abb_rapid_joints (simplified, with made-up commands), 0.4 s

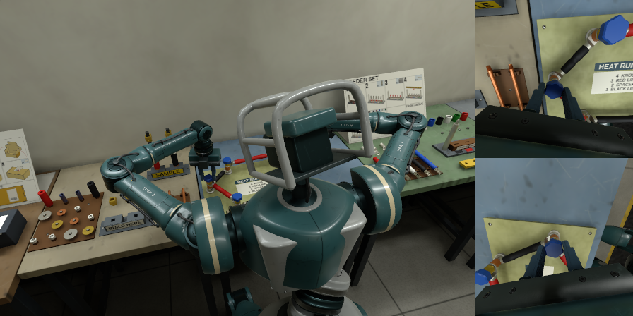R joints 108 53 -100 121 -78 88 139, 381 -200 93, 0 0 -100, -95 -30 0, 34. L joints 106 45 -100 107 102 -89 -136, 436 180 94, 0 0 -100, -30 -95 0, 34. Torso joints 270. Base. Camera -394 220 822, 77 -15 -62, -23 -97 -6
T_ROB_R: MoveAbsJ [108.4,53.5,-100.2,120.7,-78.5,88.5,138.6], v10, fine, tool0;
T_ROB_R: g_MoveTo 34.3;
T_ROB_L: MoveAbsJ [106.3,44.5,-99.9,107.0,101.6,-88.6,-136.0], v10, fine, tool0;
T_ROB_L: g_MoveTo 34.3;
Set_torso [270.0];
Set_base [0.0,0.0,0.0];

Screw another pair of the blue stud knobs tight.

T_ROB_R: g_MoveTo 49.3;
T_ROB_L: g_MoveTo 49.3;
Set_base [-0.1,0.0,0.0];
